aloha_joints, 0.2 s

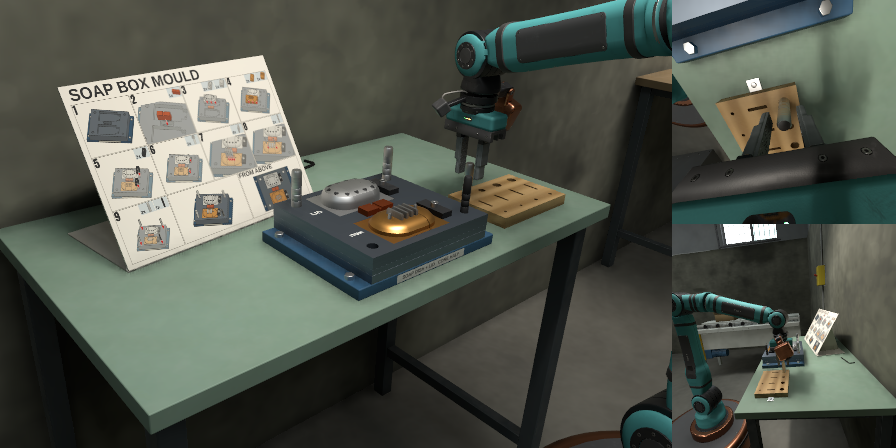R joints 14 -6 113 0 73 81, 566 -130 897, 0 0 -100, 100 -10 0, 35. Camera -72 929 1332, 62 -66 -42, -72 -69 3
[0.250, -0.108, 1.969, -0.003, 1.278, 1.421, 0.32]

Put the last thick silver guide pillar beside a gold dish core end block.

[0.249, -0.107, 1.969, -0.002, 1.279, 1.422, 0.00]
